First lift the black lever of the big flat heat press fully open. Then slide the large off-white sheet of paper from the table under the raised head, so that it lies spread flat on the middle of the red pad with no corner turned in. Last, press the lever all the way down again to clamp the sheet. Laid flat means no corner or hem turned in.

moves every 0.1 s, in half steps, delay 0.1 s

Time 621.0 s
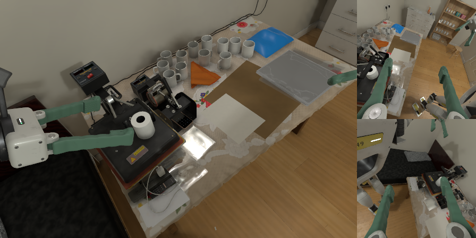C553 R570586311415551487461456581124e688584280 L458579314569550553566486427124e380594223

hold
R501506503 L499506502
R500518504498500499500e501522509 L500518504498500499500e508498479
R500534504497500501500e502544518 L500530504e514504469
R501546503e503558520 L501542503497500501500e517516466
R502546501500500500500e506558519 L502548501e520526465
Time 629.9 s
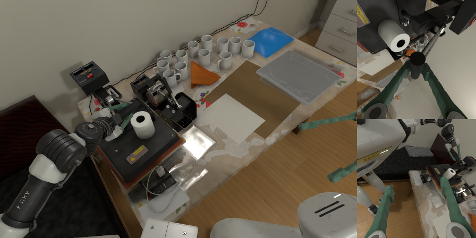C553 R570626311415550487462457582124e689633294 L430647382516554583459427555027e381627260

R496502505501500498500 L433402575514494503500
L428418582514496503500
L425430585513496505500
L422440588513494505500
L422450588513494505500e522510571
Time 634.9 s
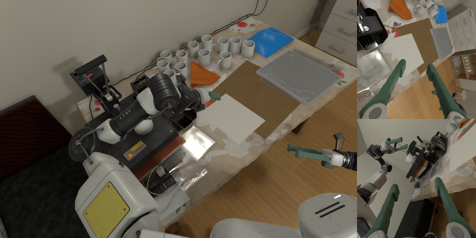C553 R600716359404495528513579560097e686698262 L518675401543572554587452495057e421636332

R521564534472516511500 L553576518503526525500
R521564536472514511500 L550580519503528525500
R521564536470514510500 L545582521503528525500e555516529
R521562536470516510496 L541582522503528525500e556512528
R523564535470516510500 L540582519503528525500
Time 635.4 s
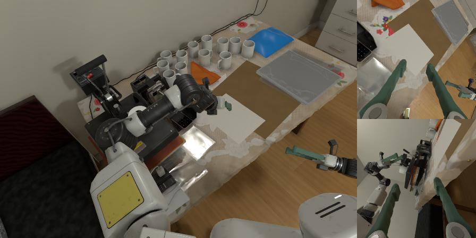C553 R605733368409495542510593535088e678704263 L531696406538581545592473471054e437640341

R521566534472516511500 L538582519503528525497
R521564534472516511500 L537580521504526523500
R521566534470514510496 L535582520502526522495
R523564536470514510500 L535580520503526525500
R520560533473514509500 L535574520504524523500
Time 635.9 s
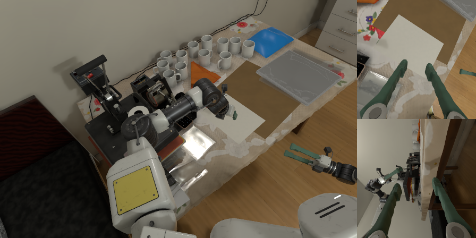C553 R611750377416498554502600508084e670707269 L541718412530588538585494447049e455645347

R513540518483510506500 L522548510503516514500
hold
R499500502
L498498499
R500500500
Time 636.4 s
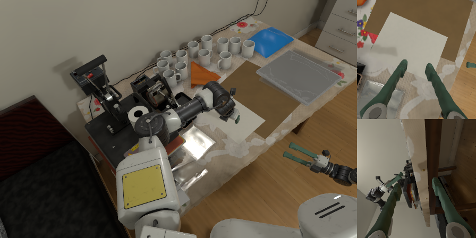C553 R613755379418500558500600501084e667708271 L544724413527589537581500441049e461647348

hold
L502506501
L506532507
L512564513503500499500
L514582518505500498500
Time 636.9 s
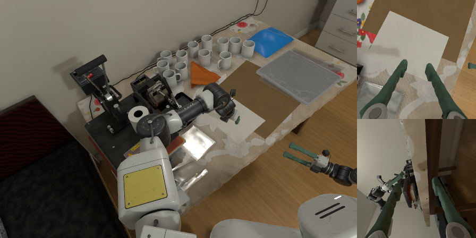C553 R613755379418500558500600501084e668708271 L545731414527589538581500441049e463651348

L514580518506498496500
L511570515
L511560511503500497500
L509548505503500497500
L503536499
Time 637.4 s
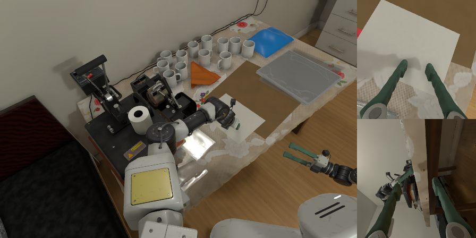C553 R613755379418500558500600500084e668708271 L548749418529587540581500442049e467661346

L509518478503502499500
L516506457503504499500
R500500500 L521504444503504499500e482504495
L522504442503504499500
L521504444501504498500
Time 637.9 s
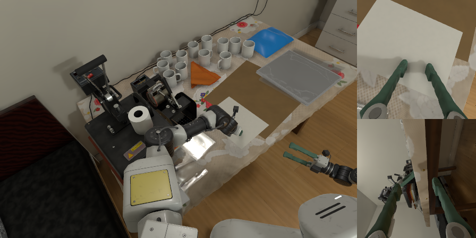C553 R613755379418500558500600501084e667708271 L553751407531585542580500440049e463663345

L521504444501504498500
L521504444500504500500
L522504442500504500500
L522504442501506498500
L522504442503506499500
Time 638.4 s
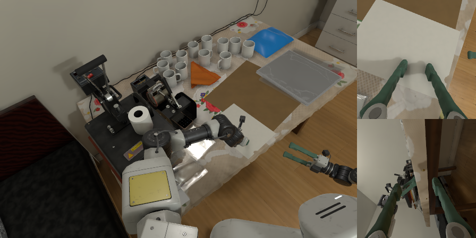C553 R613755379418500558500600501084e667708271 L558751393534584542578500437049e461666344

L521504444
L521504446500504500500
L513504466
L505504487
hold
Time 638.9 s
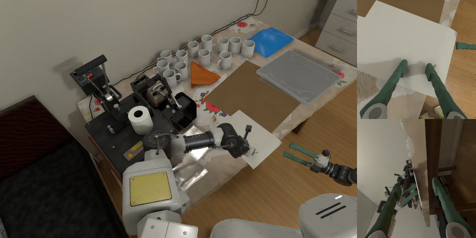C553 R613755379418500558500600501084e667708271 L562751383536584542576500435049e461668343

hold
hold
L497480492500500500500
L495456485501500498500
L495452485500496494500
L496468481498492489500
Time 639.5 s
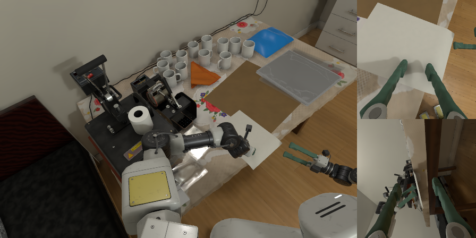C553 R613755379418500558500600501084e667708271 L562745381537583542576499435049e459665344

L498480478499486480500
L500486477500482472500e450522481
L499492474499482470500
L499494474499482470500
L500494477501482470500
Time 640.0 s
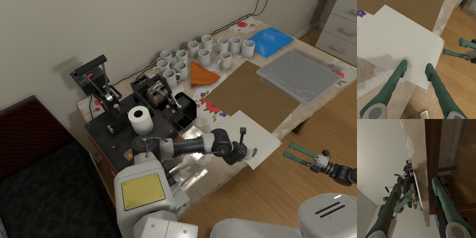C553 R613755379418500558500600501084e668708271 L561740374547575547583482447049e447671338

L500496477500484472500
L500496477500484472500
L502496477500484472500
L500498477500484472500
L500496478502482471500
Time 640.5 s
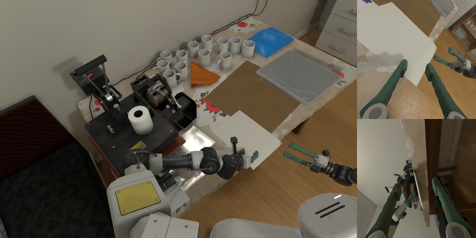C553 R613755379418500558500600501084e667708271 L561739368556562554583460460049e437682329

L500498478502482471500
L500500478501482470500
L501500481501484470500
L500502483502482471500e506550462
L502504484502482473500e515552461
